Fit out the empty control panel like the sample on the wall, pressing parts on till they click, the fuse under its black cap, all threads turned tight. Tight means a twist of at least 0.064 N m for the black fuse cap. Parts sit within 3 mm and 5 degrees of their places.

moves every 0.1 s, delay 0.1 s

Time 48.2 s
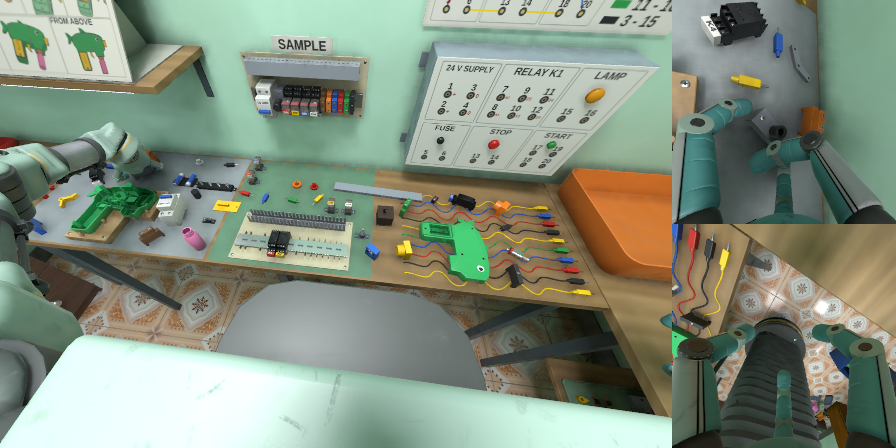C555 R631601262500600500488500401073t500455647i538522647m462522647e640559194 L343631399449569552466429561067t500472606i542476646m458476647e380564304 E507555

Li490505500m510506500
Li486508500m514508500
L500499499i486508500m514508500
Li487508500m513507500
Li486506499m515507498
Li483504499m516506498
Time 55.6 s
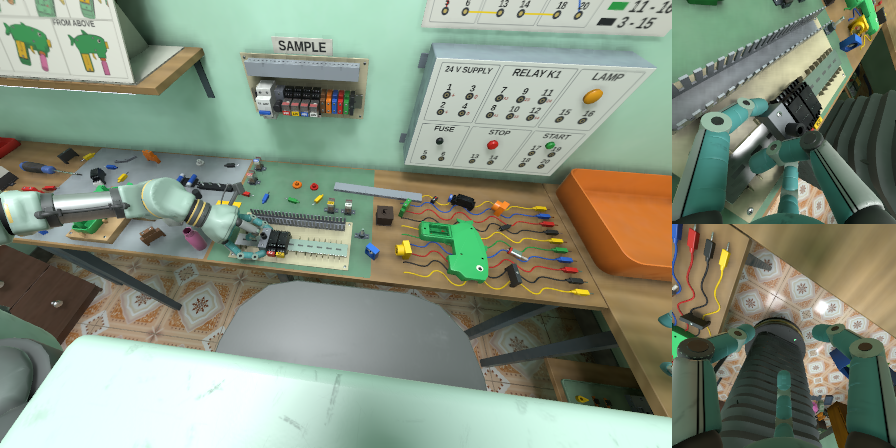C554 R631602263500600500488500401073t500455647i538522647m462522647e640559195 L456635332574568501567428481048t500472606i533491648m467494646e368563288 E507555

hold
L501504499
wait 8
Li503496500m498495500
Li516491500m485491500
L501503500i517490500m484490500
Li518490499m481486502
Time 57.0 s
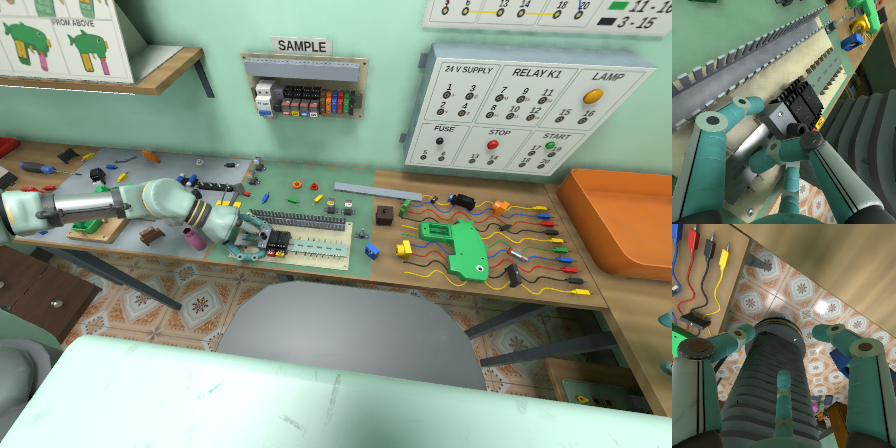C554 R631602263500600500488500401073t500455647i538522647m462522647e640559195 L456635332574568501567428482058t500473606i544485648m463495644e368563288 E507555

Li513492499m483482502
Li513492499m485479502
Li511493500m487476502
Li509495500m488474501
Li507497500m488474501
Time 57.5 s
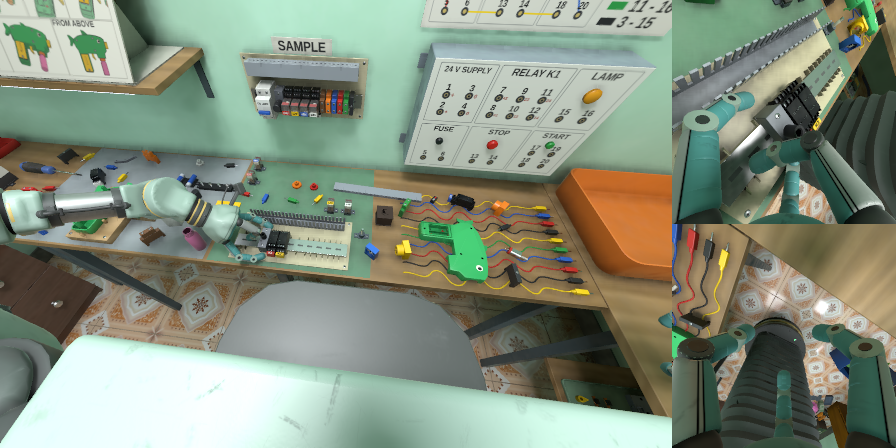C554 R631602263500600500488500401073t500455647i538522647m462522647e640559195 L457635332574568500567427483064t500472606i547481649m459491644e368563288 E507555

Li505500501m488474501
L498505500
hold
hold
L498495499e499496499
L498485499502501501500e497489497
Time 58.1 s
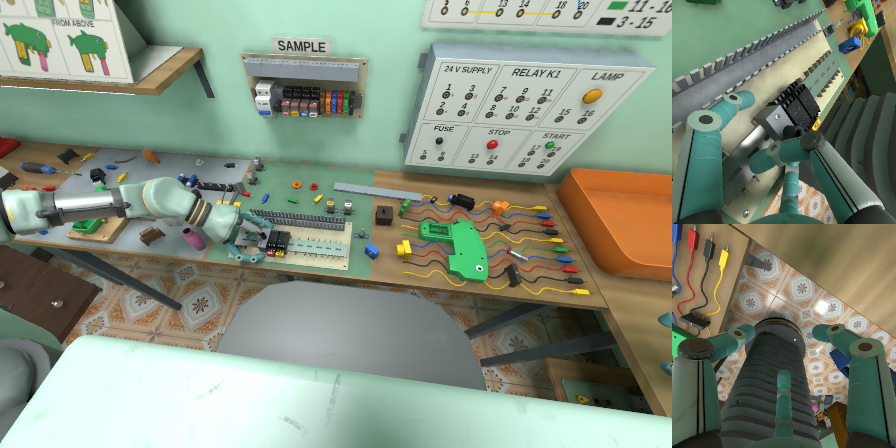C554 R631602263500600500488500401073t500455647i538522647m462522647e640559195 L457634332574568500567427484065t500472606i548482650m458488645e368563288 E507555

L499476499502501508500i496503498m492496502
L501473498501500517500i494504498m491504502
L505479498500499528500i494502497m497512501
L507488499500498536500i497496498m505501500
L506495500501498534500i499493499m509494500
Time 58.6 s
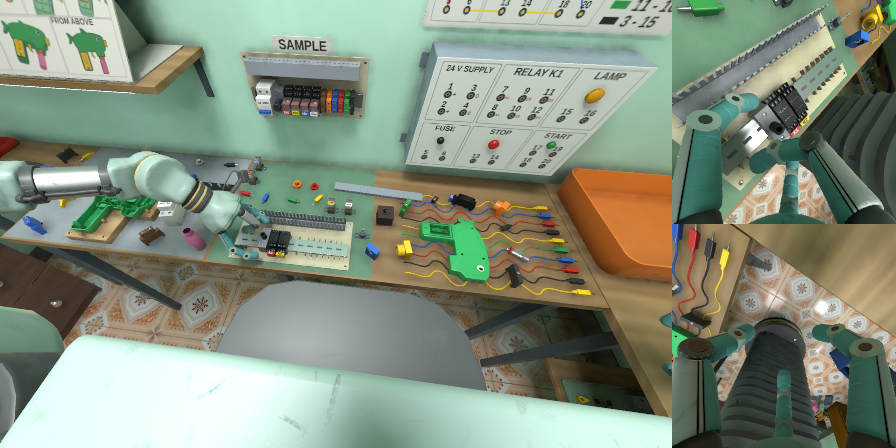C554 R631601262500600500488500401073t500455647i538522647m462522647e640559195 L458626331551586500585449484068t500473606i542484647m449485647e372551295 E507555

L503497501501498522500t500500498i500493500m508492500
Lt500501497i501495500m505494500
Lt500501497
hold
L500498499500500504500i500499500
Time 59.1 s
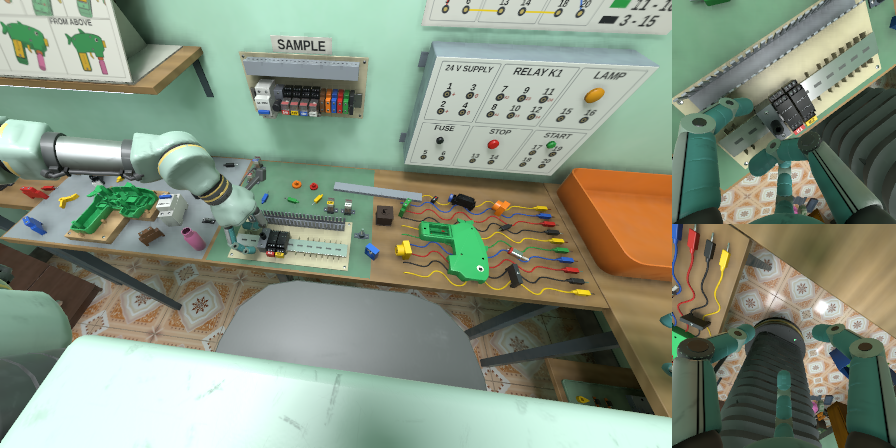C555 R631601262500600500488500401073t500455647i538522647m462522647e640559194 L458626331534594502593467485067t500473602i542477647m457476647e378545302 E507555

L504497500499499518500
L506497501498498530500
L506501501499498528500t500500501
L504505500500498519500
L500505499t500499502
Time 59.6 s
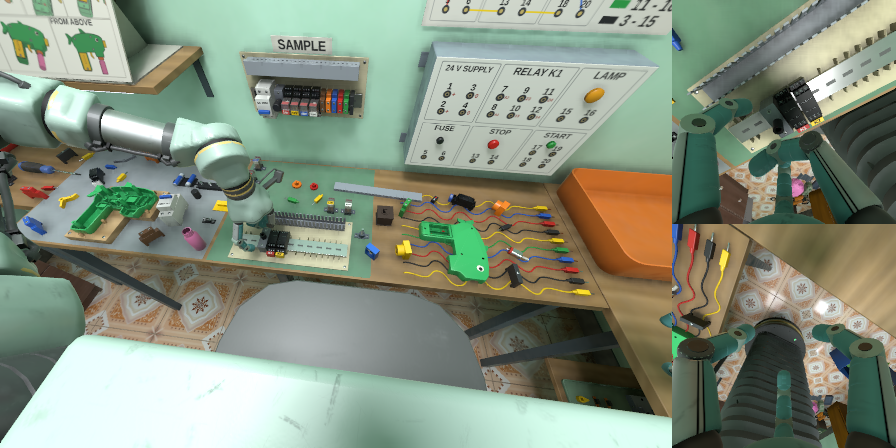C555 R631602262500600500488500401073t500455647i538522647m462522647e639559194 L458626331503600501599497488067t500473603i542476647m457476647e394537316 E507555

hold
Lt500499502
L499499499
Lt500500501
Li487507500m513507500
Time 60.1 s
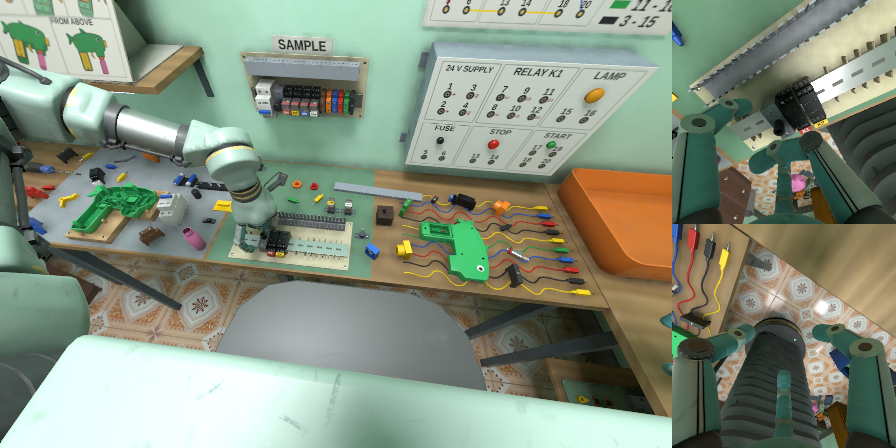C555 R631601262500600500488500401073t500455647i538522647m462522647e640559194 L459627331500600501599500488067t500472605i542476647m457476647e397537318 E507555

Li486508500m515508500
Li486508500m515508500
Li487507499m513507499
hold
hold
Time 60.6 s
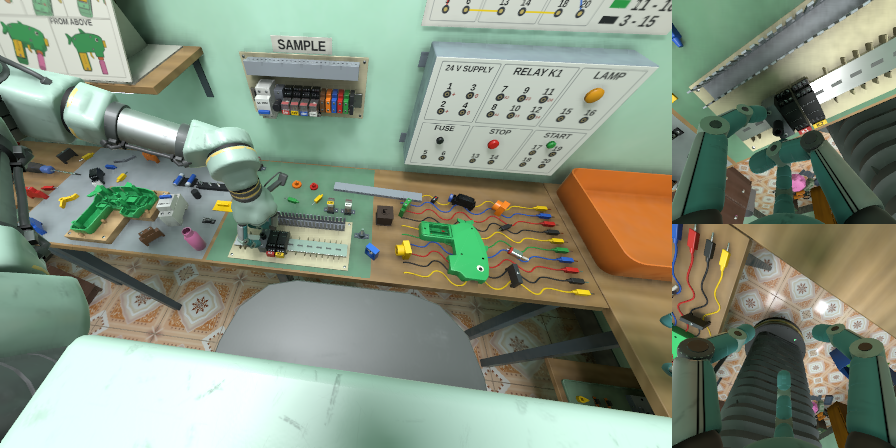C555 R631601262500600500488500401073t500455647i538522647m462522647e640559194 L459627331500600501599500488039t500473606i524486647m476486647e397537318 E507555

hold
Li499501500
hold
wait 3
L498500499
hold
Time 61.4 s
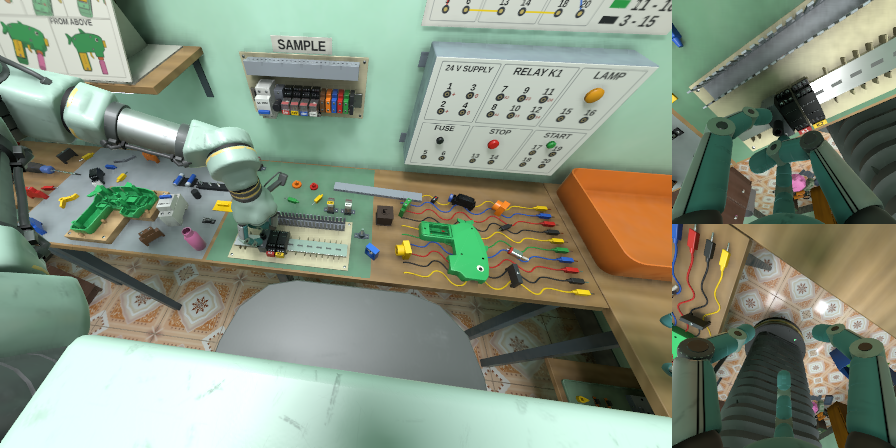C555 R631601262500600500488500401073t500455647i538522647m462522647e640559194 L459627331500600501599500488035t500473606i521488646m478487646e397537317 E507555

hold
hold
hold
L499501499
L499503499
L499505499
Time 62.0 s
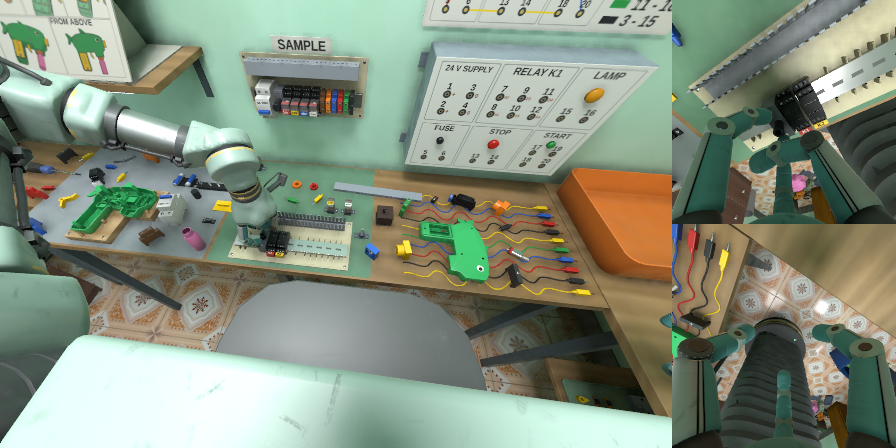C555 R631601262500600500488500401073t500455647i538522647m462522647e640559194 L458628331500600501599500488035t500473606i521488646m478487646e396537317 E507555

L499506499
L499508498i502499502
L499510498i504499503
L499511498i503498504
L499513498m498501502
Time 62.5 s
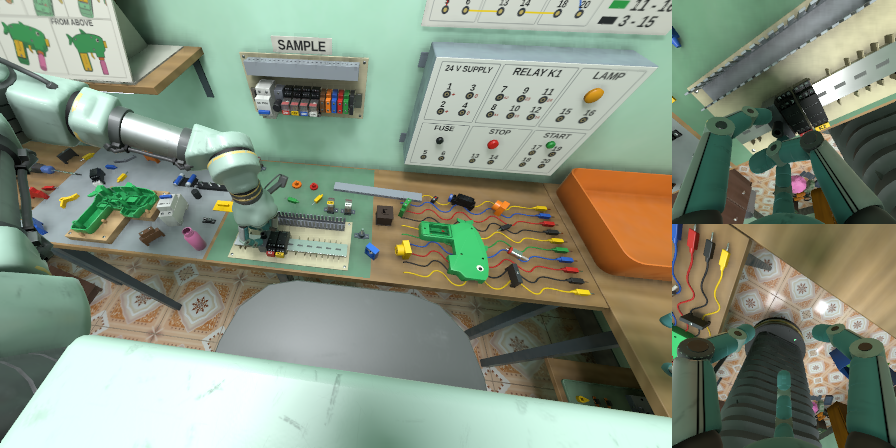C554 R631601262500600500488500401073t500455647i538522647m462522647e640559195 L458629332500600502599500488035t500472606i521488646m480487645e397538318 E507555

L499499499500500500500i501499503m497502503
L498499499499500500500i502499504m497503504
hold
Li502498501m496502502
L499502498
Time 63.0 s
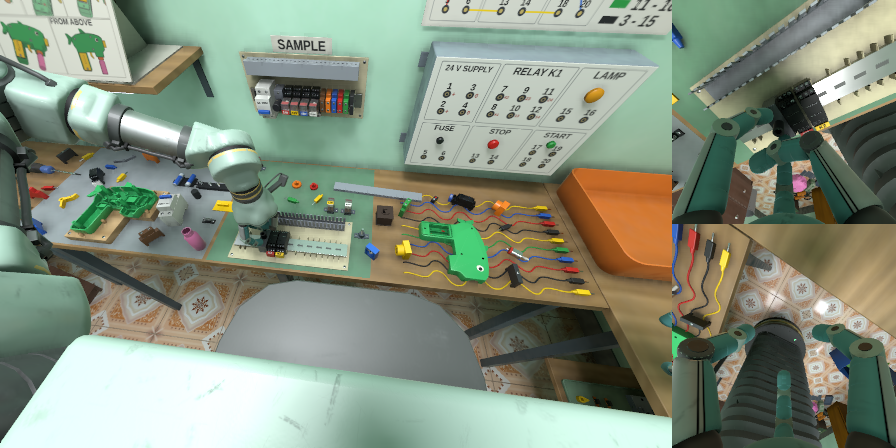C555 R631601262500600500488500401073t500455647i538522647m462522647e640559194 L458628332499600501599501488034t500472606i520488649m478489648e397537318 E507555

Li501499498m500499498
L499500498i503499497m500498497
L500490498499500499500i504498497m498496497
L506480499i502499497
L526474501i499500500m499500500
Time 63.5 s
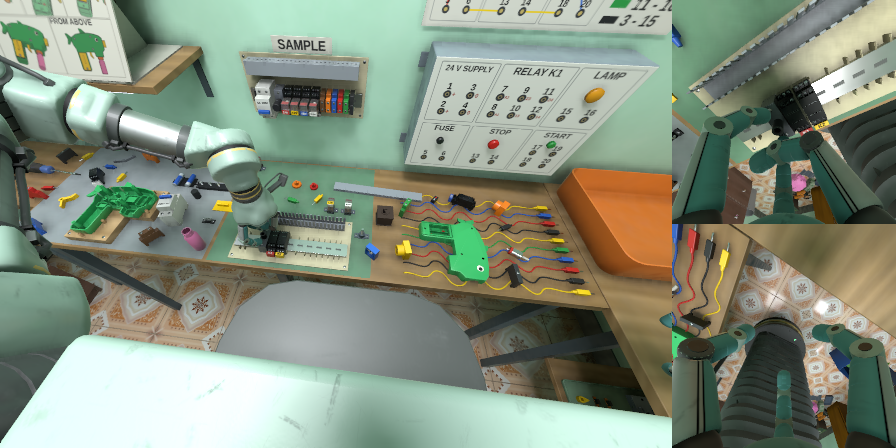C555 R631601262500600500488500401073t500455647i538522647m462522647e640559194 L458627331500600501599500488037t500473606i523487646m478486645e397537318 E507555

L544478503i498501501m501502501
L539486503i498501502
Lm501501501
hold
hold
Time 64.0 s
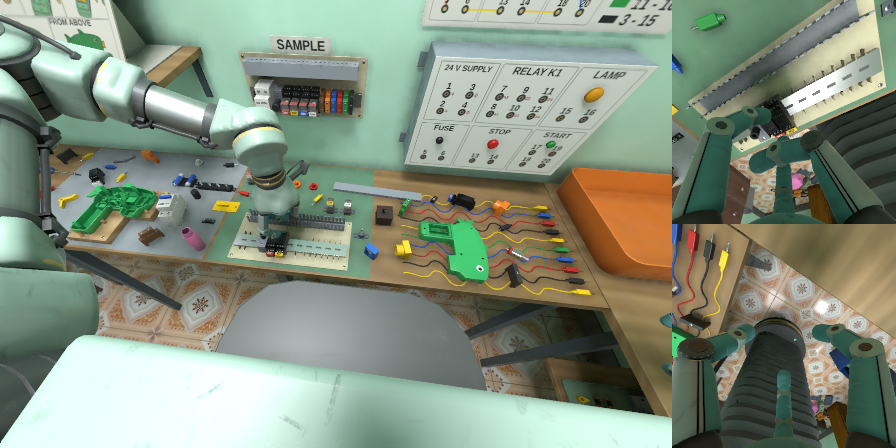C555 R631602262500600500488500401073t500455647i538522647m462522647e639559194 L471620332500600500599500488036t500472606i522487647m478487646e407533323 E507555

L523496502
L551494505501500500500
L574494507
L578496507
L574498506
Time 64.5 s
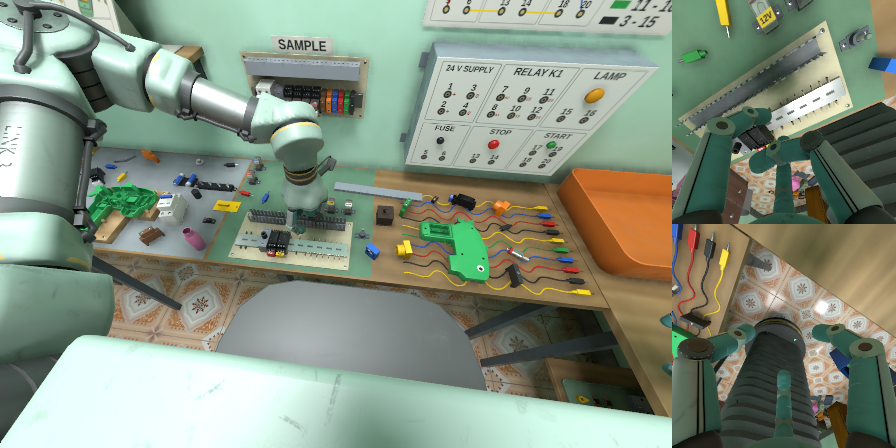C555 R631601262500600500488500401073t500455647i538522647m462522647e639559194 L492618335499600501599501488036t500472606i522488647m478487646e428533331 E507555

L567500505500499499500
L556503504
L544506503500500499500
L530509502
L517510501500500499500
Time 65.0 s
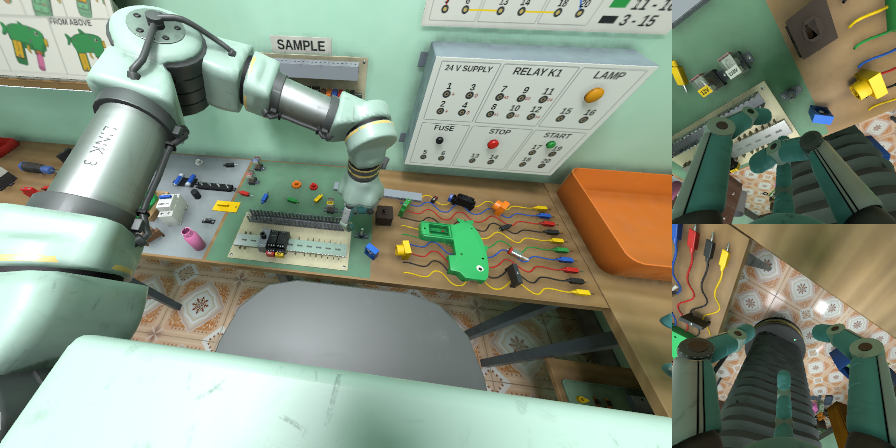C555 R631601262500600500488500401073t500455647i538522647m462522647e639559194 L517621337500600500599500488036t500473606i522488647m478487646e451537334 E507555

L507507500
hold
hold
hold
hold
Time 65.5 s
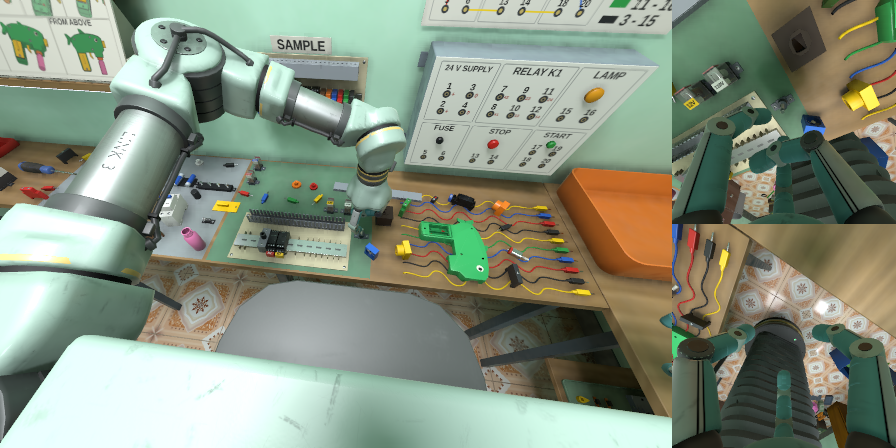C555 R631601262500600500488500401073t500455647i538522647m462522647e639559194 L519623337500600500599500489036t500473606i522488647m478487646e453539334 E507555

hold
Lt500503507i495503500m505503500
Lt500516525
Lt500523530
Lt500523524
Lt500524516
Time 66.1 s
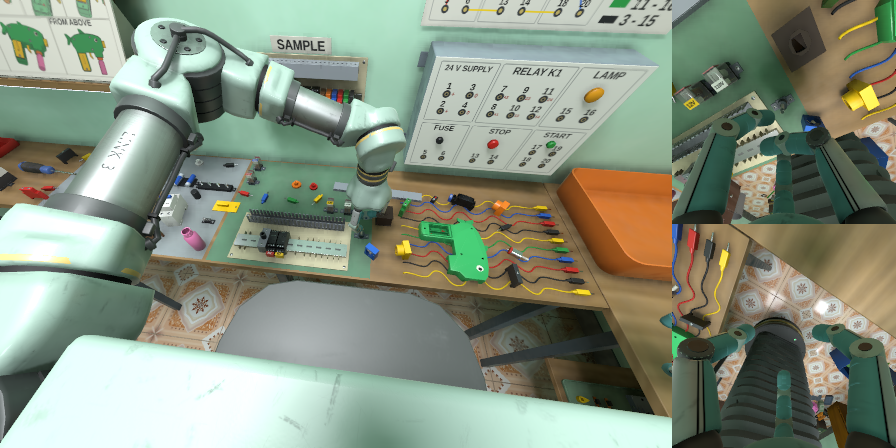C555 R631601262500600500488500401073t500455647i538522647m462522647e639559194 L519623337500600500599500489021t500485627i517490647m483490647e453539334 E507555

Lt500524511
Lt500520508
Lt500511503
Lt500503501
Lt500501500
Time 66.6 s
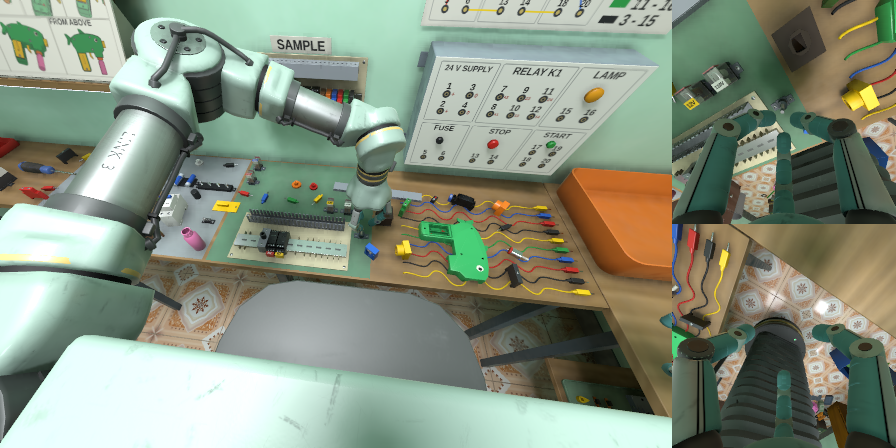C555 R631601262500600500488500401073t500455647i538522647m462522647e639559194 L519623337500600500599500489022t500518646i517490647m483490646e453539334 E507555

hold
hold
L497511500
L497522500500500501500
L497528500
L498524500
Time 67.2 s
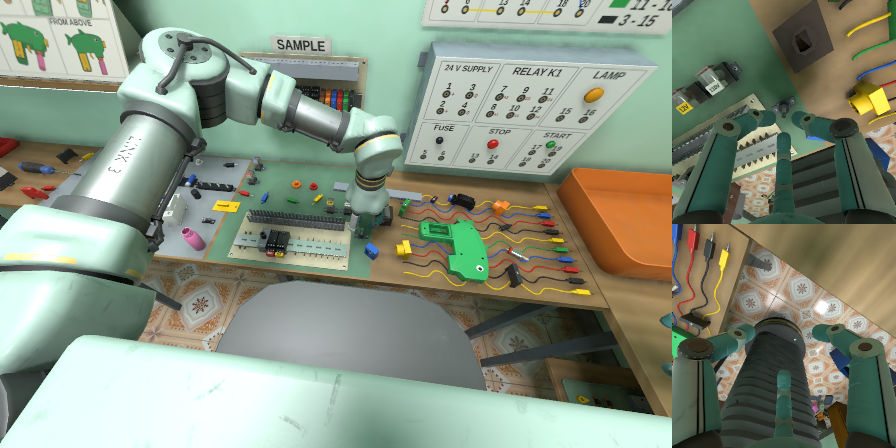C555 R631601262500600500488500401073t500455647i538522647m462522647e639559194 L519628338500600500599500489022t500519646i517490647m483490646e453541335 E507555

L498515499
hold
hold
hold
hold
